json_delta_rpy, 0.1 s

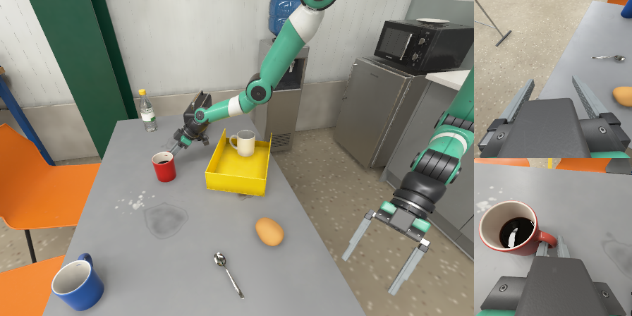R 332 -568 47, 57 -38 -73, -55 -83 0, 16. L 300 199 169, 73 0 -68, 0 -100 0, 80. Base. Camera 649 185 626, -55 -58 -61, -73 69 0

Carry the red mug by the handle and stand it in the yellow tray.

{"right": {"position": {"x": -4.5, "y": 3.5, "z": 1.3}, "rotation": {"roll": 1.3, "pitch": 1.4, "yaw": -0.5}, "grip": 0.19}}
